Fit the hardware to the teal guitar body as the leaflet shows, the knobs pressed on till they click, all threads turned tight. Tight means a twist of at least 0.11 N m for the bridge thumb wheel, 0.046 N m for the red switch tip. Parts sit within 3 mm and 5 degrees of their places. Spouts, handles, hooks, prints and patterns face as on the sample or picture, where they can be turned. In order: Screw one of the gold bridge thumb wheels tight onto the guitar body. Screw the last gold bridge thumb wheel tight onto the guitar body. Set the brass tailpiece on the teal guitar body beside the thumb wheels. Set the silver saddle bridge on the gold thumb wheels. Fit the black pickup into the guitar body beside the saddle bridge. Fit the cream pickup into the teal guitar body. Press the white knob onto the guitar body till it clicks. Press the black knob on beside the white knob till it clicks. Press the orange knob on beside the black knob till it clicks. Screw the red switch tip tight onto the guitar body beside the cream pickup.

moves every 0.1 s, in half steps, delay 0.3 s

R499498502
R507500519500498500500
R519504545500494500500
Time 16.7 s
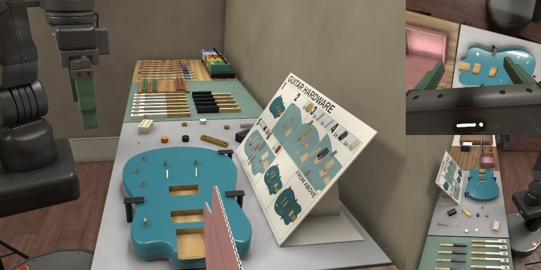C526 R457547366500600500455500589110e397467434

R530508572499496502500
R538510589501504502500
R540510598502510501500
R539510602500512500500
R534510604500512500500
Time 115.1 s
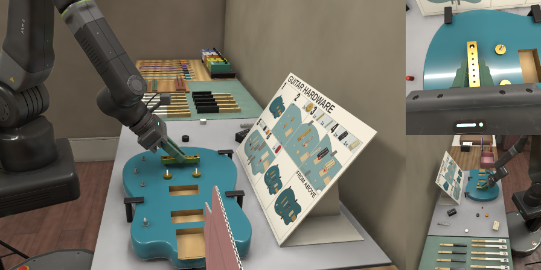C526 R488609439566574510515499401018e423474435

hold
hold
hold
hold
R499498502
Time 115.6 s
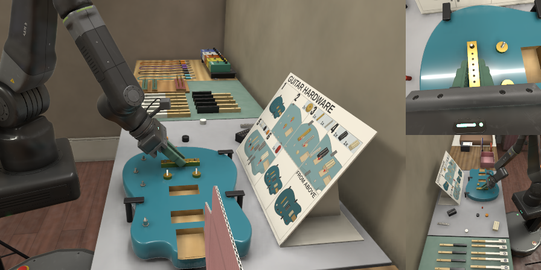C526 R488612439567574511515500401028e426476433

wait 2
R503468505496498493500
R508438515495496488503
R523444546495494488500
R544466574496490493500
R555484589496488499500
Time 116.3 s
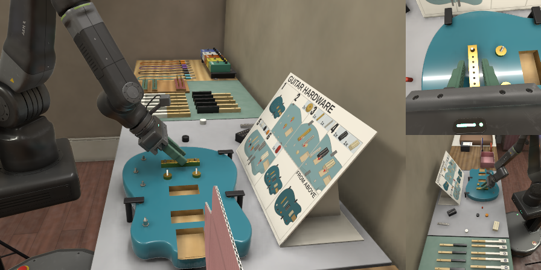C526 R489607440569572510516498401030e424475433

R554492591498490499500
R552498591500494500500
R553500589500496500500
R552498591500496500500
R552498591
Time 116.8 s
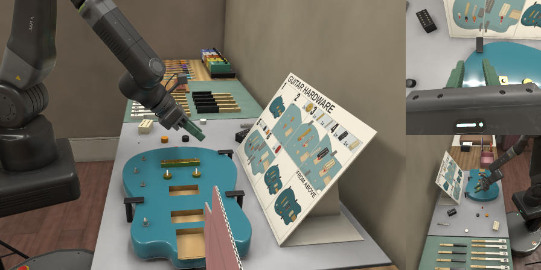C526 R502600460571569513524494403033e421473445

R553498589
R553500587502502499500
R553498587503502497500
R553496589503504497500
R553496589503506497500
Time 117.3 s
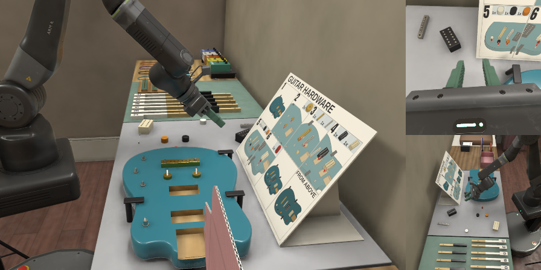C526 R517601485570570514525494403033e430478457

R553498587503508495500
R553500587503508495500
R551504586505508495500
R552512584507510498500
R551522580505512497500
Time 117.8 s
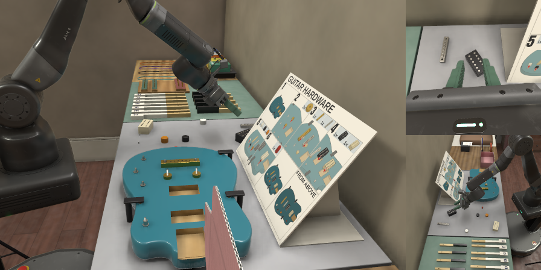C526 R532601509573567512520496402033e439485471

R542538567504512499500
R530548551502508501500
R517548529501506502500
R507542512499504504500
R501524502
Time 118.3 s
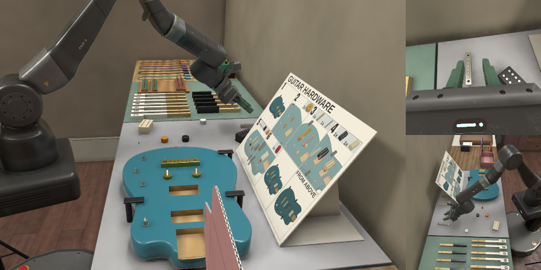C526 R545608530575566508510500400033e449498485

hold
hold
hold
hold
hold
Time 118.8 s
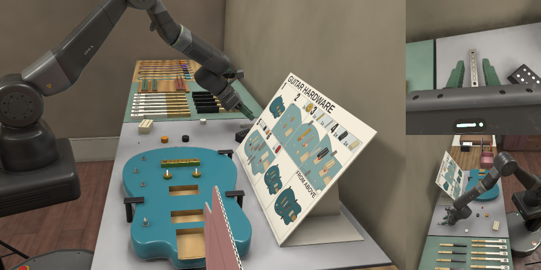C526 R547615533574567506508500400033e453506490

R499498498
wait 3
R510518501
R520538503
R516542502
R504530501500500500467
R498516499
hold
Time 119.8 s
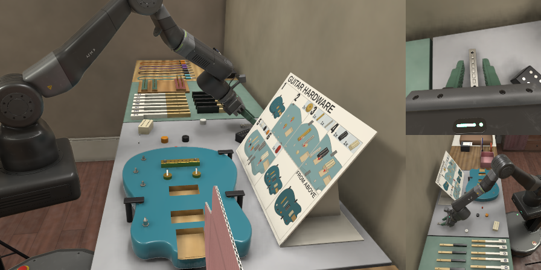C526 R550621533574567505508500400033e456510491

hold
hold
hold
hold
hold
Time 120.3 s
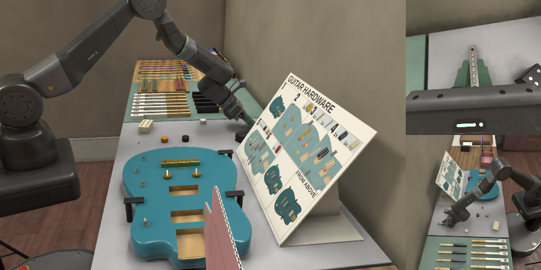C526 R550624533574567505508500400014e458513493

R499464498503498497500
R497428495504496493500
R488404482503490490500
R480404466501486490500
R470418444500486492500
R460442427497488495500
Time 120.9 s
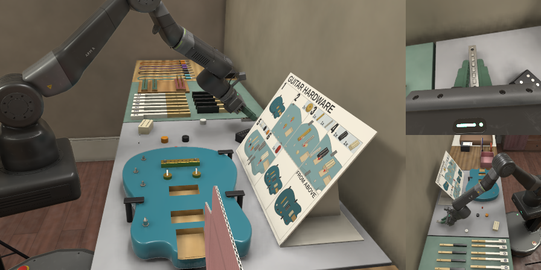C526 R549614533576565508510501401014e455508490

R451468414494490500500
R446486407493490502500
R447496405495492503500
R447500405495492505500
R445502406495494505500
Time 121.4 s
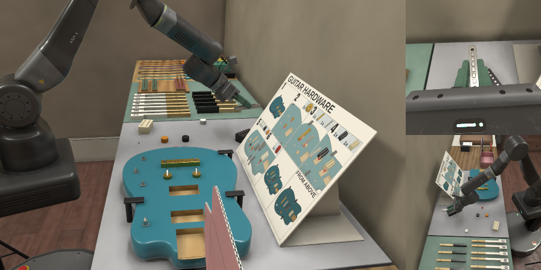C526 R539598515577562516522498402014e443490476

R445502404497496503500
R445500404497496503500
R445500404
R447500405499498502500
R447502405499500502500
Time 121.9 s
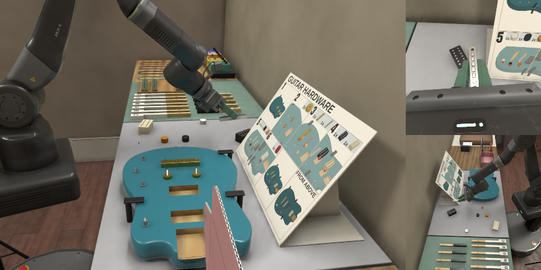C526 R525598489574565519528495404014e435481462

R447502405499502502500
R447498405500504500500
R447498405500506500500
R447500405502506501500
R447502405502508501500
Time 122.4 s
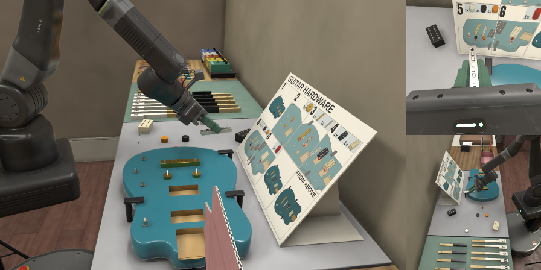C526 R511598463573566519529495404014e427475448

R447504405502510499500
R452508410502510499500
R459512421502510501500
R468520442503510505500
R477522461503510505500
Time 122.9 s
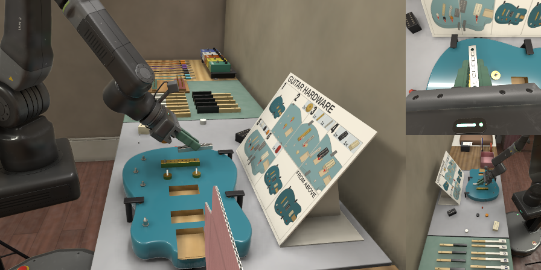C526 R497599436574565515522497403014e419473436

R489514480
R495504497499502502500
hold
hold
hold
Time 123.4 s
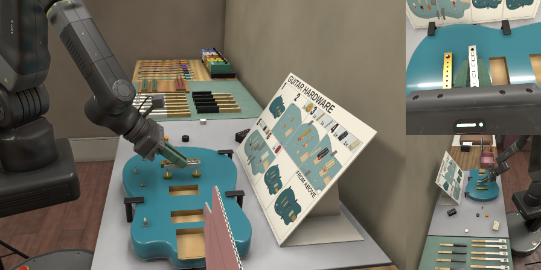C526 R491603424573567511515500401014e419474428

hold
hold
R499500502
hold
R499498502
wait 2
R498504501
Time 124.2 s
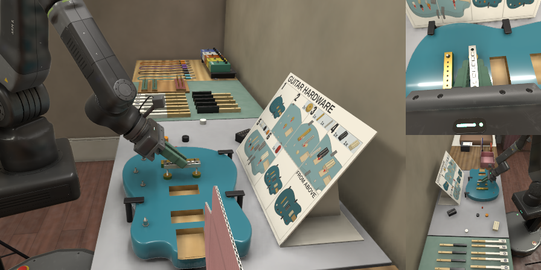C526 R491604425573567511515500401014e419474428

R498510501
R499512502
R499512502
hold
hold
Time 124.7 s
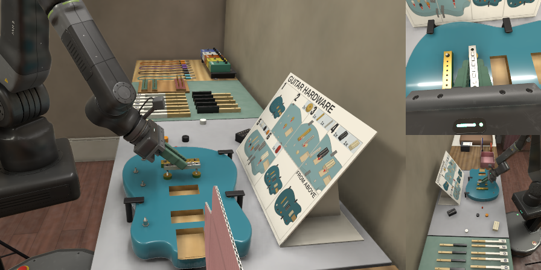C526 R491605425573567511515500401014e420475427

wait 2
R498508501
R498516501
R500516500
R499510502500500500512
hold
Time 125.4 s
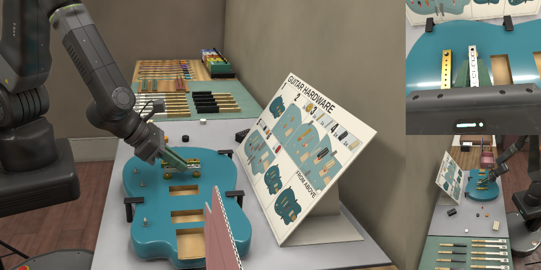C526 R491607425573567511515500401014e423476425

hold
hold
hold
hold
hold
